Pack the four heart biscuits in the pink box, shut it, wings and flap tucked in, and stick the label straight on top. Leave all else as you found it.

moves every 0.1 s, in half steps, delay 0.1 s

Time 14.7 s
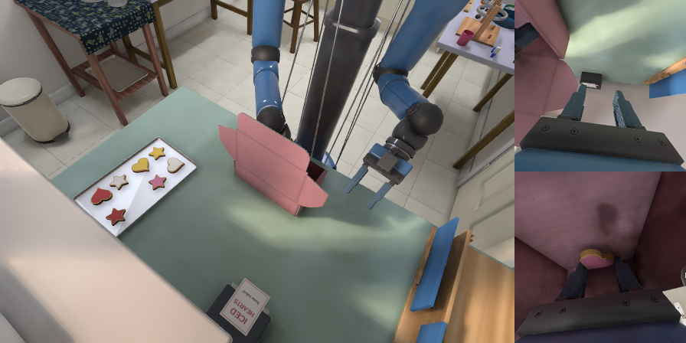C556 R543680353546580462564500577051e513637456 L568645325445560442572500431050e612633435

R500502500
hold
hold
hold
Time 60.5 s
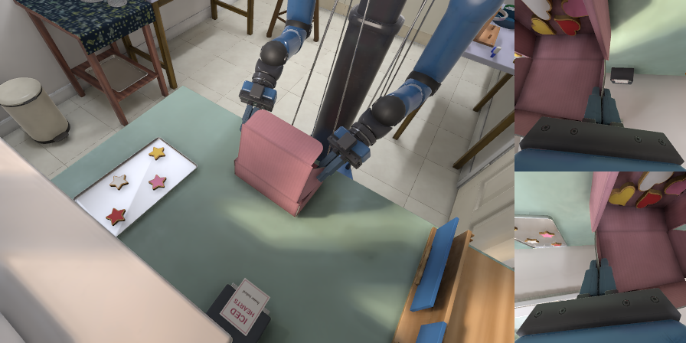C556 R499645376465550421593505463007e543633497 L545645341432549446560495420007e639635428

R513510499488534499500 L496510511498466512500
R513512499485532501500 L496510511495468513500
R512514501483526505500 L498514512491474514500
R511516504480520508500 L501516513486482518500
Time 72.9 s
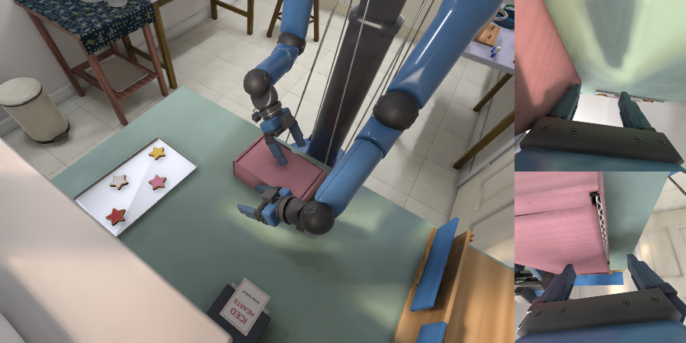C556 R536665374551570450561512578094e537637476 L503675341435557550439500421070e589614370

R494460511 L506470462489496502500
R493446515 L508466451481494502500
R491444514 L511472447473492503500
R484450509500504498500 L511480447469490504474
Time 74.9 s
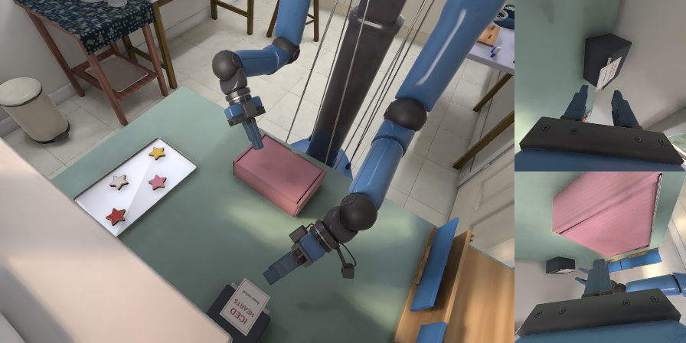C556 R509650367540565435585500553000e531637466 L516659284425549455471415456044e603625378

L502496492494498501500
L501498496
hold
hold
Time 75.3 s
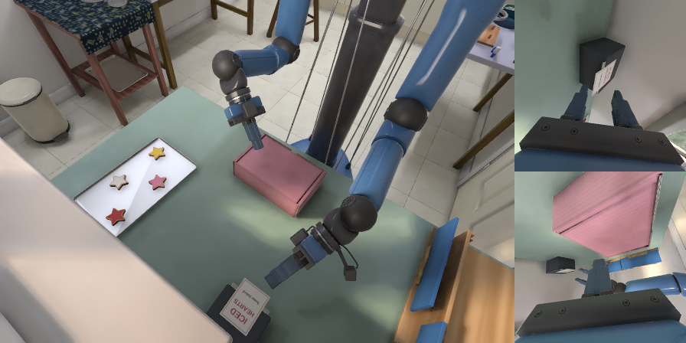C556 R509650367540565435585500553000e531637466 L516658282426547452472413459044e603625378

hold
L492502498
L485506495
L476510489
L471514484
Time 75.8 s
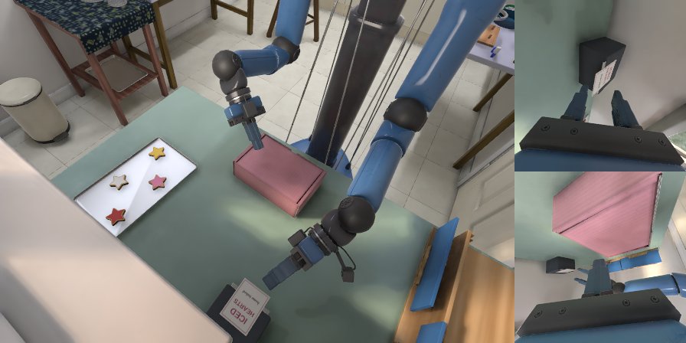C556 R509650367540565435585500553000e531637466 L515659281426547452472413459044e601624376

L471512482
L477512485500500500460
L484508490500500500460
L489504494500500500460
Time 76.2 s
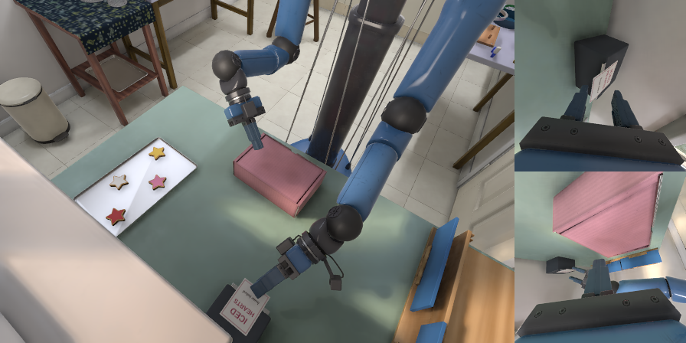C556 R509650367540565435585500553000e531637466 L509662278426547452472413459044e596618371

L495502497500500500464
hold
hold
hold
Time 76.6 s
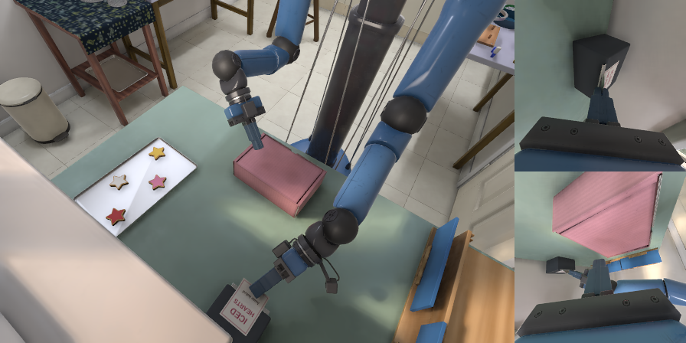C556 R509650367540565435585500553000e531637466 L507663277426547453472414459000e595617369

hold
hold
hold
L500486498
L498472498
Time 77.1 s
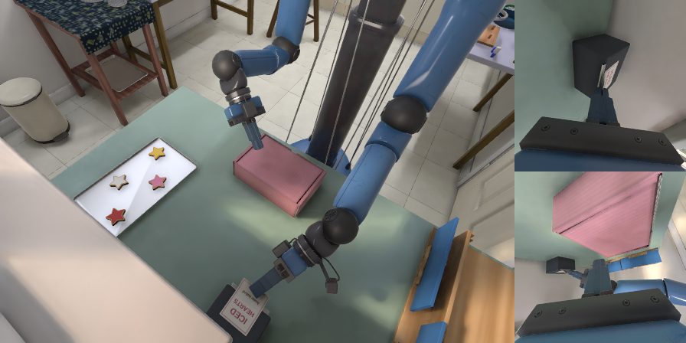C556 R509650367540565435585500553000e531637466 L507663277426547453471413459000e595617369

L498458498
L498448500
L499446504
L501450515
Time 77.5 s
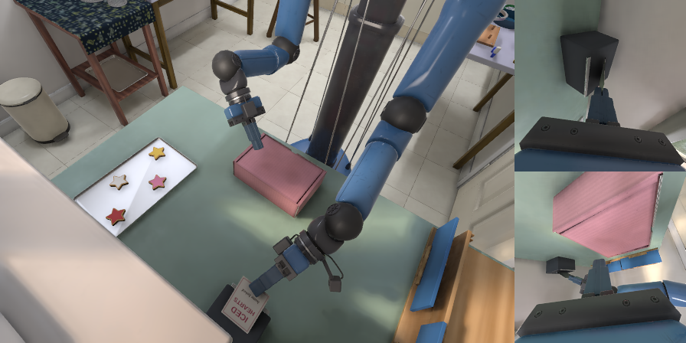C556 R509650367540565435585500553000e531637466 L507653276426547452472413459000e596618370

L508464540500502500500
L515480566
L521492586
L524498601500502502500
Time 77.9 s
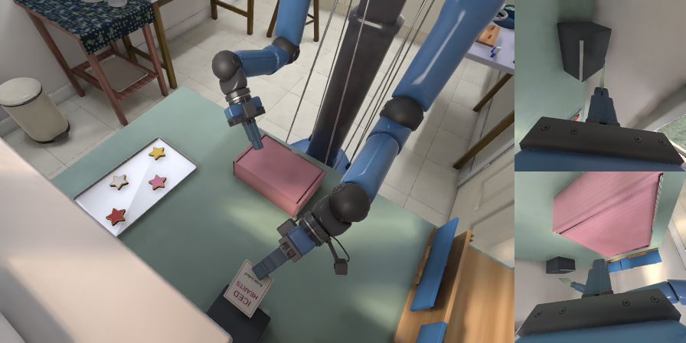C556 R509650367540565435585500553000e531637466 L509646285426547453471414459000e599623377

L525502605
L523502605500502500500
L523502605500504500500
L523502605
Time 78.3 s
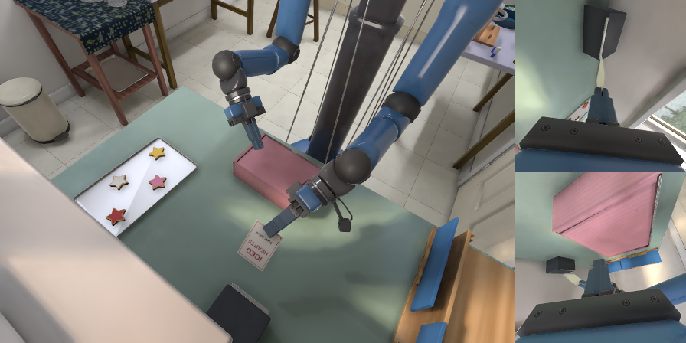C556 R509650367540565435585500553000e531637466 L514646307425547453471413459000e609632395

L523502603
L523502605500502500500
L523502605
L523502605500504500500
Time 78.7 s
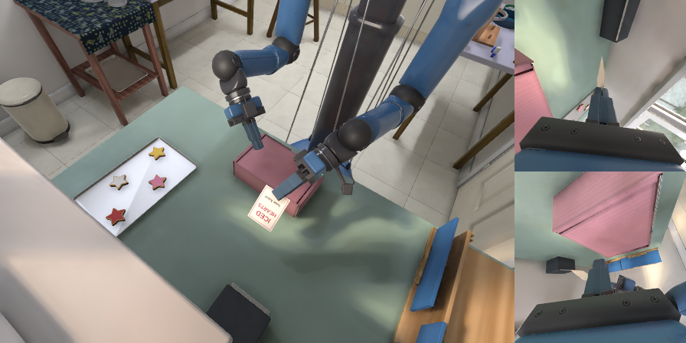C556 R509650367540565435585500553000e531637466 L520647331424547455470413460000e621637410

L523502605
L523504603
L521506594500502500500
L519512584
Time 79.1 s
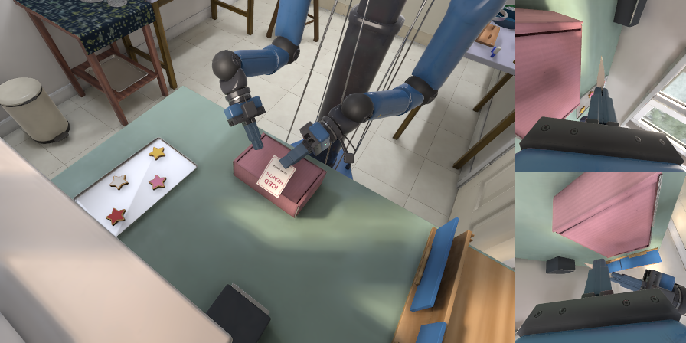C556 R509650367540565435585500553000e531637466 L525647354424547455470413460000e636636422

L512524558
L506534532500502500500
L503536513
L505534507
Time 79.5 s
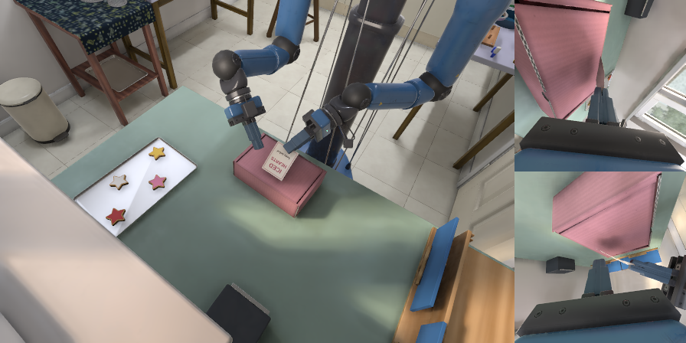C556 R509650367540565435585500553000e531637466 L528652367424547456469413461000e646635424

L505532507
L506528509
L507522508
L503514505
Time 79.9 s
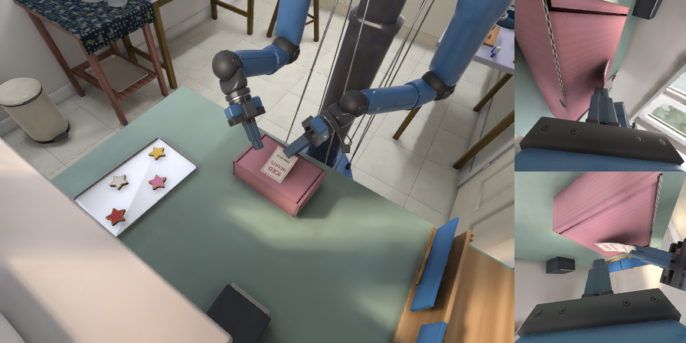C556 R509650367540565435585500553000e531637466 L529659369423547456469413461000e648634425

L502508502
hold
hold
hold
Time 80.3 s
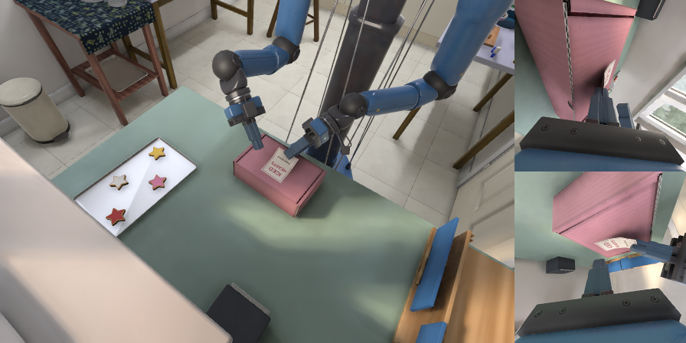C556 R509650367540565435585500553000e531637466 L530661369423547456469413461000e649634425

hold
R510506490
R521516478
R534526466
